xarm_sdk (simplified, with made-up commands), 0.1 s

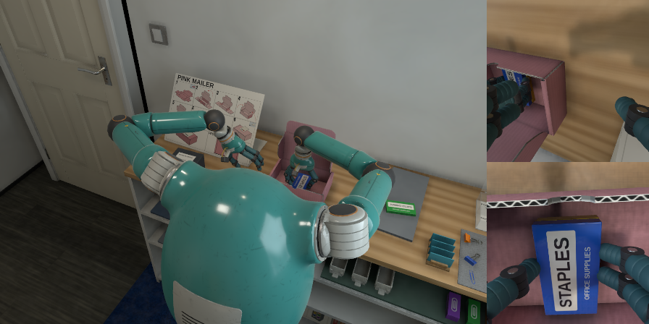R 480 -6 853, 7 -1 -100, -1 100 -1, 49, tips 0 -33 145, 12 34 146, -12 34 146. L 392 173 948, 24 -41 -88, 7 91 -41, 85, tips 0 51 146, 12 -51 146, -12 -51 147. Base. Camera -584 -287 1890, 68 33 -65, 43 -90 -1
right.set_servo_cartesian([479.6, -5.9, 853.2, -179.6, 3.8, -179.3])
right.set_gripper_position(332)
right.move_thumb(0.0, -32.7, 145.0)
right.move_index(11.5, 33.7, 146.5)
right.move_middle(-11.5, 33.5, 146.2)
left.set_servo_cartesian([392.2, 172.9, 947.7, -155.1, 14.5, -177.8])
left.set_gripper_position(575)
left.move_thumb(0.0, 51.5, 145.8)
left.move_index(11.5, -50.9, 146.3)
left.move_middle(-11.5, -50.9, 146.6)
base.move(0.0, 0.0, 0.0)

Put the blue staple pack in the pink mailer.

right.set_servo_cartesian([479.3, -5.8, 852.4, -179.6, 3.9, -179.2])
right.set_gripper_position(346)
right.move_thumb(0.0, -34.9, 145.3)
right.move_index(11.5, 35.3, 146.6)
right.move_middle(-11.5, 35.2, 146.3)
left.set_servo_cartesian([392.2, 173.0, 947.5, -155.1, 14.5, -177.7])
left.set_gripper_position(577)
left.move_thumb(0.0, 51.8, 145.8)
left.move_index(11.5, -50.6, 146.7)
left.move_middle(-11.5, -50.7, 146.7)
